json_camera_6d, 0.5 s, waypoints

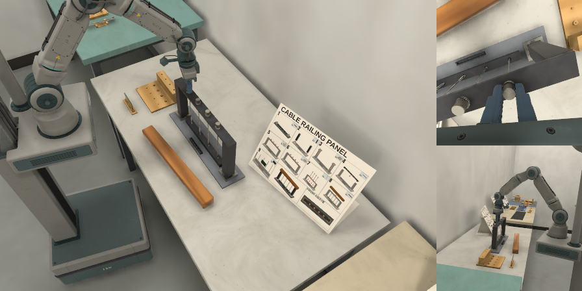R -119 -233 1456, -1 64 77, -27 -74 61, 16. Base. Camera 1220, 0 -63 -77
{"arm": {"position": [-0.119, -0.233, 1.456], "rotation": [-0.962, 0.206, -0.177, -0.271, -0.742, 0.613], "gripper": 0.016}, "base": [0.000, 0.000, 0.000]}

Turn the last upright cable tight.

{"arm": {"position": [-0.119, -0.234, 1.456], "rotation": [-0.672, -0.575, 0.466, 0.740, -0.516, 0.431], "gripper": 0.007}, "base": [0.000, 0.000, 0.000]}
